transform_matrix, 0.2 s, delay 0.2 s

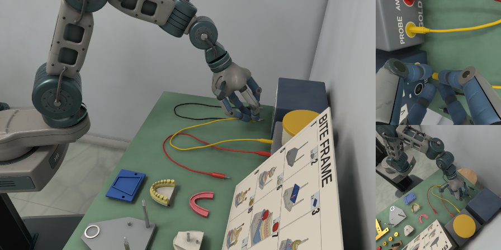R 718 41 68, 49 -15 -86, -37 86 -36, 20, tips 0 -26 158, 13 0 159, 0 12 159, -18 0 157. Base. Camera 533 -683 607, 1 78 -62, 100 -3 -2
matrix: -0.790 -0.368 0.491 0.718 -0.494 0.856 -0.152 0.041 -0.364 -0.363 -0.858 0.068; gripper: 0.020; thumb: 0.000 -0.026 0.158; index: 0.013 0.000 0.159; middle: 0.000 0.012 0.159; ring: -0.018 0.000 0.157
base: 0.000 0.000 0.000

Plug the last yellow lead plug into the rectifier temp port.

matrix: -0.783 -0.377 0.494 0.732 -0.503 0.852 -0.147 0.037 -0.365 -0.363 -0.857 0.063; gripper: 0.005; thumb: 0.000 -0.027 0.158; index: 0.006 0.000 0.155; middle: 0.000 0.005 0.155
